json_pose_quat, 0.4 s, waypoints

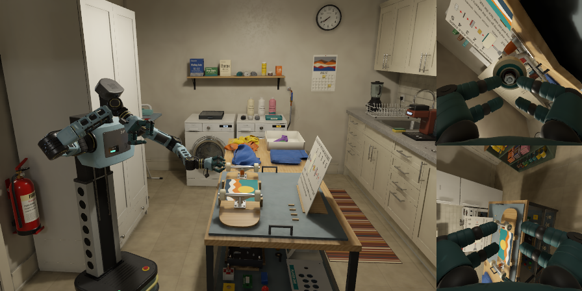R 540 -228 392, 79 0 -61, -57 -36 -74, 30, tips 19 -23 109, 19 23 109, -19 23 109, -19 -23 109. L 624 354 120, 92 39 0, -26 62 -74, 19, tips 19 17 109, 19 -17 109, -19 -17 109, -19 17 109. Base. Camera 1450 -1281 738, -46 85 -26, 88 47 -1
{"right": {"position": [0.540, -0.228, 0.392], "rotation": [0.249, -0.741, 0.506, -0.364], "gripper": 0.030, "thumb": [0.019, -0.023, 0.109], "index": [0.019, 0.023, 0.109], "middle": [-0.019, 0.023, 0.109], "ring": [-0.019, -0.023, 0.109]}, "left": {"position": [0.624, 0.354, 0.120], "rotation": [0.690, -0.408, 0.579, -0.151], "gripper": 0.019, "thumb": [0.019, 0.017, 0.109], "index": [0.019, -0.017, 0.109], "middle": [-0.019, -0.017, 0.109], "ring": [-0.019, 0.017, 0.109]}, "base": [0.000, 0.000, 0.000]}

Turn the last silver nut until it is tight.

{"right": {"thumb": [0.019, -0.023, 0.108], "middle": [-0.019, 0.023, 0.110]}, "left": {"position": [0.622, 0.360, 0.107], "rotation": [0.593, -0.589, 0.389, -0.388], "thumb": [0.019, 0.018, 0.109], "index": [0.019, -0.018, 0.109], "middle": [-0.019, -0.017, 0.108]}}
